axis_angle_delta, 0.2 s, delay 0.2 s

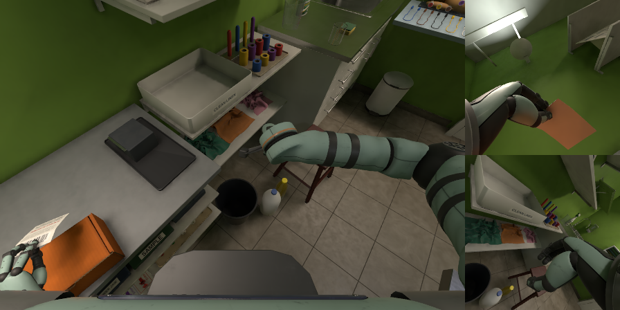R 452 -99 1031, 14 -1 -99, 99 -9 14, 36, tips 13 15 105, 18 63 105, 3 64 105. L 156 406 1075, 85 46 -26, -17 -23 -96, 0, tips 13 -35 104, 20 -42 105, 4 -44 105. Base. Head 0 54. Camera 69 0 1526, 57 0 -82, 0 -100 0

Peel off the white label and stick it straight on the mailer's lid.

right position: 0.0 0.1 0.0; gripper: 3.6; thumb: 0.0 0.0 0.0; index: 0.0 0.0 0.0; middle: 0.0 0.0 0.0
left position: 1.8 -0.8 -0.1; rotation: -0.03 -0.01 -1.00 2.7; thumb: 0.3 -1.5 -0.6; index: -0.3 1.1 -0.5; middle: -0.1 0.5 -0.2
base: -0.3 0.2 2.2
